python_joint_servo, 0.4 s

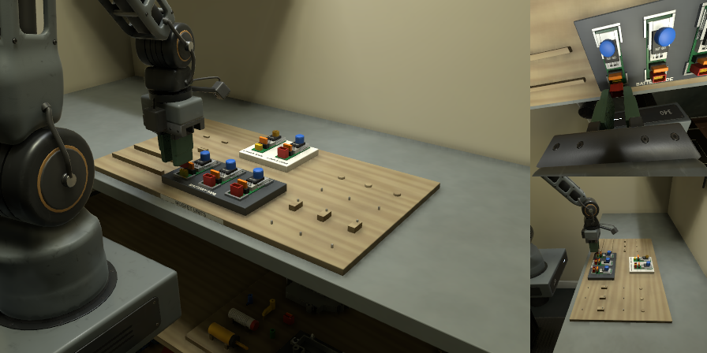R joints -13 3 135 0 42 16, 359 69 76, 1 0 -100, -5 -100 0, 18. Torso joints 462. Base. Camera -215 -549 426, 72 54 -43, 59 -81 -2
arm.servo_j([-0.226, 0.047, 2.350, -0.002, 0.739, 0.274])
arm.gripper.move(0.018)
torso.move(0.462)
base.move(0.000, 0.000, 0.000)

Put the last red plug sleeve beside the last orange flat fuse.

arm.servo_j([-0.225, 0.056, 2.349, -0.003, 0.730, 0.276])
arm.gripper.move(0.012)
